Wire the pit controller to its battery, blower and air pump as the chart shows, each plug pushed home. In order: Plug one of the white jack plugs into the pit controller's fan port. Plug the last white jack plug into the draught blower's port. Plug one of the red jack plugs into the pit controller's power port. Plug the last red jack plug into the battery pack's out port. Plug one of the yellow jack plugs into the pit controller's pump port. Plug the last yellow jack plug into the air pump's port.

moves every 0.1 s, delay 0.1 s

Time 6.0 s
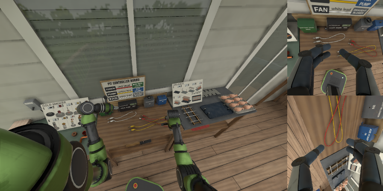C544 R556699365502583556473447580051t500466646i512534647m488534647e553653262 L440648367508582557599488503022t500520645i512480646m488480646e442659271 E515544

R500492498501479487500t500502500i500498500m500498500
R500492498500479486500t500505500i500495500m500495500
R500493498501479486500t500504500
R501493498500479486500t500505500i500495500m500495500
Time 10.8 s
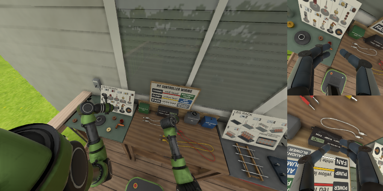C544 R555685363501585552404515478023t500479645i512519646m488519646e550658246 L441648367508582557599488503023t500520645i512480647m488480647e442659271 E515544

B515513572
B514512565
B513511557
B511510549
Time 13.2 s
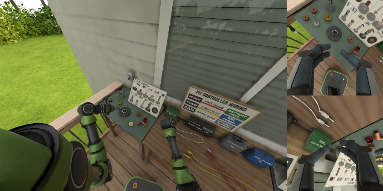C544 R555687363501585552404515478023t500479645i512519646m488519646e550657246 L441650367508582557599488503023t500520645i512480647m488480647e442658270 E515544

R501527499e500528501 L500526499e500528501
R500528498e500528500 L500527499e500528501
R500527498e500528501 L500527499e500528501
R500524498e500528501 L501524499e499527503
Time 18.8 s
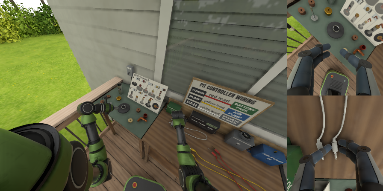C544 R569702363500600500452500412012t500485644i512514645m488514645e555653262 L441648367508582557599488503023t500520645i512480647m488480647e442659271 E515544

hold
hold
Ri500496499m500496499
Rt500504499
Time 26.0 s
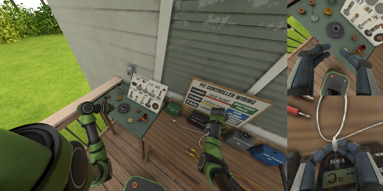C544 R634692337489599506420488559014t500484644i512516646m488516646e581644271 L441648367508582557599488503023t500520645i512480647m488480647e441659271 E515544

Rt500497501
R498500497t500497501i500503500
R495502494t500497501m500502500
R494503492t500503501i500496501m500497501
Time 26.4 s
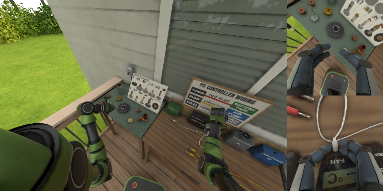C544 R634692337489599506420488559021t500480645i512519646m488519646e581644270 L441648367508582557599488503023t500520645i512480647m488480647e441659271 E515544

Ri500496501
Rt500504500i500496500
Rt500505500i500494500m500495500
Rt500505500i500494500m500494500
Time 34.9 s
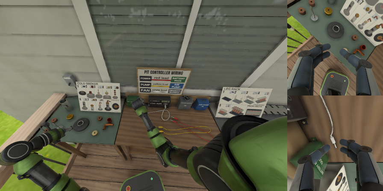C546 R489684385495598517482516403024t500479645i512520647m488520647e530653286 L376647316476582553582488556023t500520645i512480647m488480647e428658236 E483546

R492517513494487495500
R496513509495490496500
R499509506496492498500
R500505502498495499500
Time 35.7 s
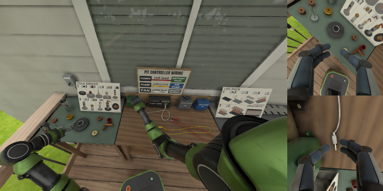C546 R485692390500600507504507400024t500479645i512520647m488520647e527650294 L376647316476582553582488556023t500520645i512480647m488480647e428658236 E483546

R503516501
R504521501500498500500
R503520501
R502518500
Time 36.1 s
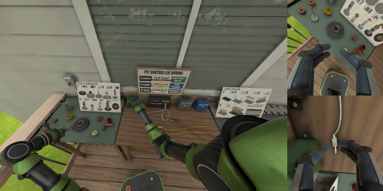C546 R485697391500600507505507400024t500479645i512520647m488520647e527650293 L376647316476582553582488556023t500520645i512480647m488480647e428658236 E483546

R501515500t500503500i500497500m500497500
R501511500i500498499m500497499
R501505501501500500500i500498500m500498500
Rt500502499i500498499m500498499
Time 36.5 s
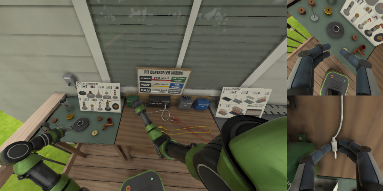C546 R485701391500600507506507400020t500481645i512518646m488518646e527650293 L376647316476582553582488556023t500520645i512480647m488480647e428658236 E483546

Rt500505498i500496499m500496499
R501501500t500508497i500494498m500493498
Rt500504499i500497499m500497499
Rt500503499i500497499m500497499
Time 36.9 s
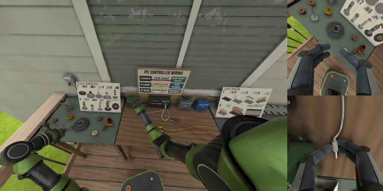C546 R486702391500600507506507400011t500486643i512514645m488514645e527650293 L376647316476582553582488556023t500520645i512480647m488480647e428658236 E483546

Rt500503499i500497499m500497499
Ri500496500m500497500
hold
hold
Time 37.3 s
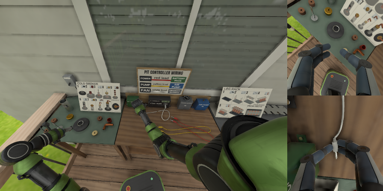C546 R486702391500600507506507400010t500486643i512513645m488513645e527650293 L376647316476582553582488556023t500520645i512480647m488480647e428658236 E483546

R501498500t500504499m500496499
R501491500i500496499
R501482500
R501475499m500496499
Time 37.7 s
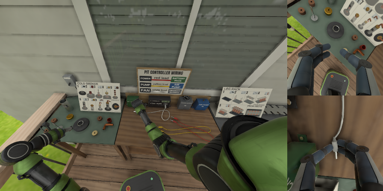C546 R486699391500600507506507400009t500487644i512513646m488513645e527650293 L376647316476582553582488556023t500520645i512480647m488480647e428658236 E483546

R501473499t500505499
R501480499
Ri500495499
Ri500495498m500495498
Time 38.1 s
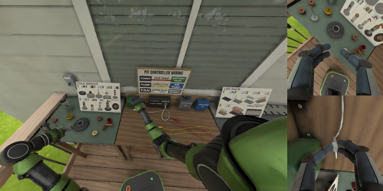C546 R486693391500600507506507400009t500487644i512513646m488513646e527650294 L376647316476582553582488556023t500520645i512480647m488480647e428658236 E483546

Rt500505498i500494498
Rm500494498
hold
R501494496501502501500t500510496i500491497m500491497
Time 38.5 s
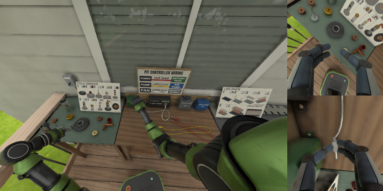C546 R486693391500600507506507400008t500487644i512513646m488513646e527649294 L376647316476582553582488556023t500520645i512480647m488480647e428658236 E483546

R503485492504505502500t500512495i500489496m500490497
R508475486507509503500m500490496
R515466480511513504500t500513495m500489496
R526462477512516505500
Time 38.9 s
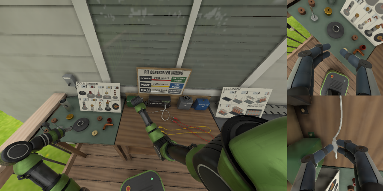C546 R488686388498599514497514401007t500488644i512512646m488512646e529652289 L376647316476582553582488556023t500520645i512480647m488480647e428658235 E483546

R537463476513518505500
R547469479512520505500
R556477484511521505500
R563483488509522506500
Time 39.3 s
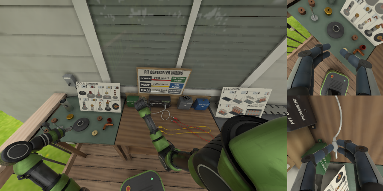C546 R498676382497596527478526406007t500488644i512512646m488512646e534656280 L376647316476582553582488556023t500520645i512480647m488480647e428658236 E483546

R568488491508523505500
R571491493507523505500
R572495494506523504500
R572497494505523503500
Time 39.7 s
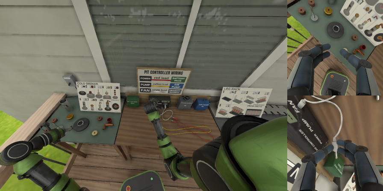C546 R523672379499593537451532419007t500488644i512512646m488512646e542659269 L376647316476582553582488556023t500520645i512480647m488480647e428658236 E483546

R572498495503523502500i500488495
R572499495502523502500
R572500495500524502500
R571502495499524501500
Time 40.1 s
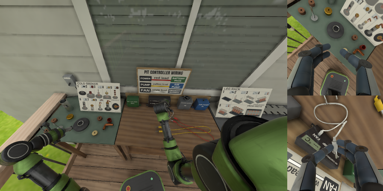C546 R544671378505592539433533433007t500488644i512512646m488512646e545659266 L376647316476582553582488556023t500520645i512480647m488480647e428658236 E483546

R570503496497525500500
R569504497496525500500
R566505497494524500500
R563506498493524500500
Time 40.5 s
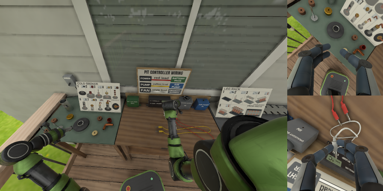C546 R570673376515593532415529456007t500488644i512512646m488512646e547659270 L376647316476582553582488556023t500520645i512480647m488480647e428658236 E483546

R560509499492524499500
R557512501492524499500
R554517504492523499500
R548522507492523500500
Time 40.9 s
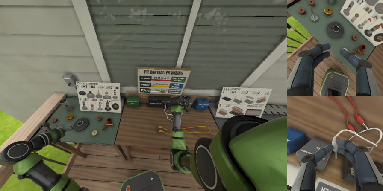C546 R587676375522595521407526475007t500488644i512512646m488512646e549657277 L376647316476582553582488556023t500520645i512480647m488480647e428658236 E483546

R541528511491522500500
R531530514492520500500
R522529516493517500500
R514524515495514500500
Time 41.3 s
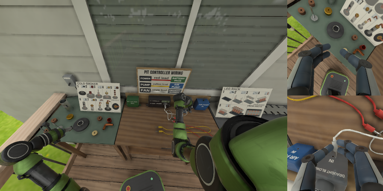C546 R600686379524597506403524496007t500488644i512512646m488512646e553653290 L376647316476582553582488556023t500520645i512480647m488480647e428658236 E483546

R508517512496510499500
R504510508498507500500
hold
hold
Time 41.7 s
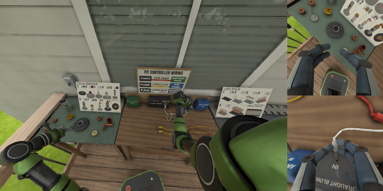C546 R603692383524597498403524507007t500488644i512512646m488512646e555648300 L376647316476582553582488556023t500520645i512480647m488480647e428658235 E483546

R500500500
hold
hold
hold
hold
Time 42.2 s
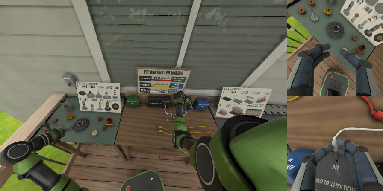C546 R603692383524597498403524507006t500488644i512512646m488512646e555648301 L376647316476582553582488556023t500520645i512480647m488480647e428658236 E483546

Rt500506497i500494498m500494498
Rt500506498m500495499
Rt500496505i500502504m500502504
Rm500501503
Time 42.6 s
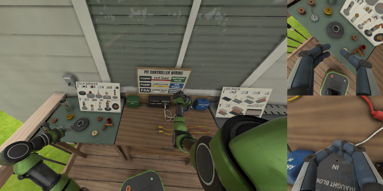C546 R603692383524597498403524507000t500497641i512504643m488504644e555648300 L376647316476582553582488556023t500520645i512480647m488480647e428658236 E483546

Rt500498503i500500502m500499502
Rt500501499i500498499m500498499
R499499501499500500500t500510495i500492496m500492496
R499498503498500500500t500516492i500488494m500488494
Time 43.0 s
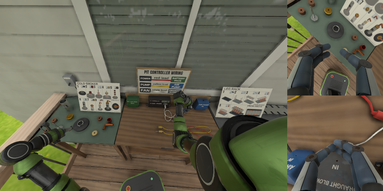C546 R603692383524597498403524507000t500494645i512505646m488504646e555648300 L376647316476582553582488556023t500520645i512480647m488480647e428658236 E483546

R499498506t500516492i500488494m500487494
R500499508m500488495
R500500509t500512493i500489495m500489495
R500499510t500512493
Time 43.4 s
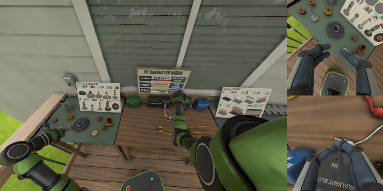C546 R603692386524597496403524506000t500498643i512503645m488502645e556646304 L376647316476582553582488556023t500520645i512480647m488480647e428658236 E483546

R500499510
R501499509
hold
hold
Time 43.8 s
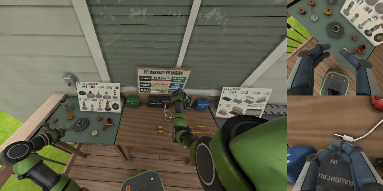C546 R603692389524597496403524506000t500498643i512503645m488502645e556644307 L376647316476582553582488556023t500520645i512480647m488480647e428658236 E483546

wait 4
R499499499
hold
hold
hold
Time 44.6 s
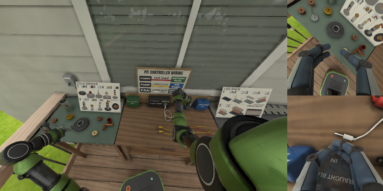C546 R603692389524597497403524506000t500498643i512503645m488502645e556644307 L376647316476582553582488556023t500520645i512480647m488480647e428658236 E483546

hold
Rt500508495i500493496m500493496
Rt500496500i500504500m500504500
Rt500484502i500515501m500515501
Rt500483503i500517502m500517502
Rt500486502m500514501
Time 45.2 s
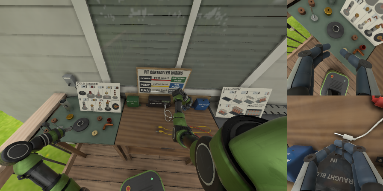C546 R603692389524597497403524506010t500486645i512513646m488513646e556644307 L376647316476582553582488556023t500520645i512480647m488480647e428658236 E483546

hold
hold
Ri500501500m500501500
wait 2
R498493492503498501500t500501500i500499500
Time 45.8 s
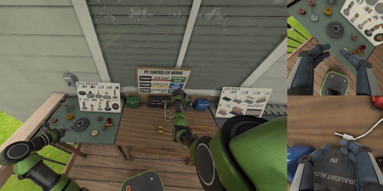C546 R603692389524597497403524506023t500479645i512520647m488520646e556644307 L376647316476582553582488556023t500520645i512480647m488480647e428658236 E483546

R497486485507495502500t500504499i500496499m500497499
R493475478511490503500t500501500i500499500m500499500
R490466476515487504500t500503499i500497499m500497499
R486466479517484504500t500502501i500497501m500498501
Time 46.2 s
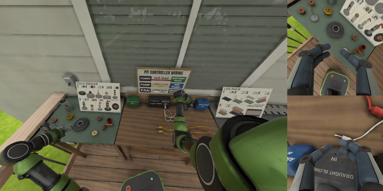C546 R601687385522597506402522502020t500481645i512518646m488518646e555648300 L376647316476582553582488556023t500520645i512480647m488480647e428658235 E483546

R484472485518483505500t500504500i500496500m500496500
R482483491517483505500t500503501i500496501m500497501
R481494496517482505500t500504500i500494500m500495500
R480507499517482506500t500504500i500495500m500496500
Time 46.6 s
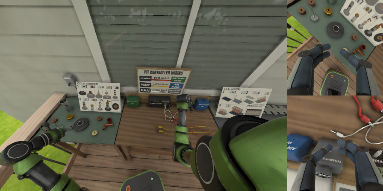C546 R595678381512594531403518485011t500485645i512513647m488515647e552656282 L376647316476582553582488556023t500520645i512480647m488480647e428658236 E483546

R480518501517482506500t500505500i500494500m500495500
R481527505516482506500t500505500i500494500m500495500
R483533509514482506500t500505500i500494500m500495500
R487533513512483506500t500505500m500495500
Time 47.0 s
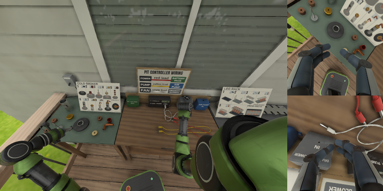C546 R588686384498588548407516468000t500491645i512506647m488509647e550658270 L376647316476582553582488556023t500520645i512480647m488480647e428658236 E483546

R492531516510486505500t500502500i500499499m500498500
R496524514507489503500t500503499i500496499m500497499
R498519510505492502500t500506497i500494497m500495498
R499515505503495501500t500508496i500492497m500493497
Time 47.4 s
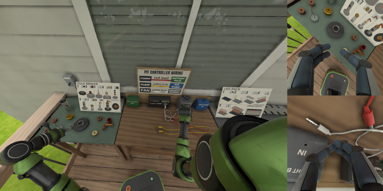C546 R586694389487583555411515456000t500494645i512504646m488505646e550659268 L376647316476582553582488556023t500520645i512480647m488480647e428658236 E483546

R499514501
R500512499
R500510499m500496498
R501506499
